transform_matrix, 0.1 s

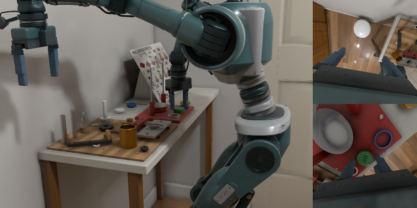R 283 -200 44, 0 0 -100, -57 -82 0, 59. L 421 509 301, 0 0 -100, 0 -100 0, 110. Base. Camera -170 1225 455, 35 -90 -26, -93 -36 -3
right matrix: 0.825 -0.566 -0.001 0.283 -0.566 -0.825 0.000 -0.200 -0.001 0.000 -1.000 0.044; gripper: 0.059
left matrix: 1.000 -0.002 0.000 0.421 -0.002 -1.000 0.001 0.509 0.000 -0.001 -1.000 0.301; gripper: 0.110
base: 0.000 0.000 0.000

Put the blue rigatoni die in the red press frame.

right matrix: 0.817 -0.576 0.000 0.285 -0.576 -0.817 0.000 -0.207 0.000 0.000 -1.000 0.077
left matrix: 1.000 -0.002 0.001 0.421 -0.002 -1.000 0.001 0.509 0.001 -0.001 -1.000 0.301
